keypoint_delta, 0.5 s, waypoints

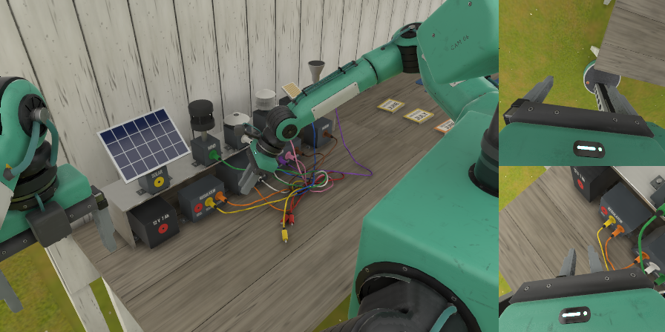R -43 646 835, -51 85 -11, -21 0 98, 24. L -244 361 316, -1 100 0, 68 0 73, 110. Base. Camera 814, -3 57 82, 100 5 0

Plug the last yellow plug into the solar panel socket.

R550509517571501444521502414 L500500501
